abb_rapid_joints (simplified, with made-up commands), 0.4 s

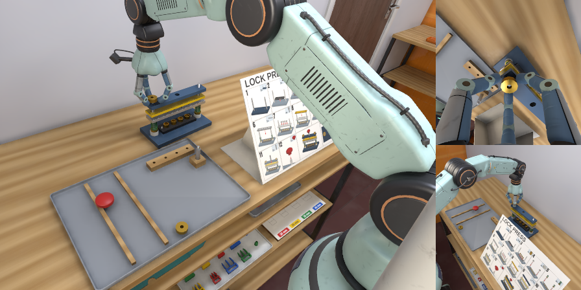R joints -8 52 52 -1 71 75, 655 89 152, 0 0 -100, 40 -92 1, 32, tips 0 -24 146, 21 12 147, -21 12 146. Torso joints 309. Base. Camera -29 428 612, 57 -52 -64, -61 -79 9
MoveAbsJ [-7.9,51.5,52.5,-1.1,70.7,74.9], v10, fine, tool0;
g_MoveTo 32.3;
Set_thumb [0.0,-24.2,146.4];
Set_index [20.7,12.3,146.6];
Set_middle [-20.7,12.4,146.4];
Set_torso [309.2];
Set_base [0.0,0.0,0.0];

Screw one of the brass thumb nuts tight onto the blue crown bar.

MoveAbsJ [-7.8,51.1,53.3,-0.8,70.0,23.6], v10, fine, tool0;
g_MoveTo 32.2;
Set_thumb [0.0,-24.3,146.3];
Set_index [20.5,11.6,146.5];
Set_middle [-20.9,12.4,146.3];
